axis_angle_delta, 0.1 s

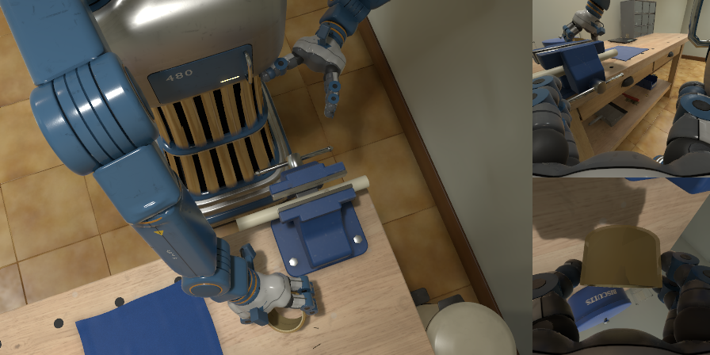R 598 1 95, 42 42 -80, -1 89 46, 71, tips 0 -47 116, 15 46 117, -15 46 117. L 222 173 102, 67 -74 0, -74 -67 0, 115, tips 0 72 116, 16 -70 117, -15 -70 117. Camera 590 -32 1007, -24 9 -97, 33 94 1

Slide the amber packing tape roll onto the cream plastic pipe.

right position: -2.5 -2.1 0.0; rotation: 0.51 0.63 -0.59 13.8; gripper: 5.6; thumb: 0.0 0.9 -0.1; index: 0.0 -0.9 -0.1; middle: 0.0 -0.8 -0.1
left position: 0.0 0.0 0.0; thumb: 0.0 0.0 0.0; index: 0.0 0.0 0.0; middle: 0.0 0.0 0.0
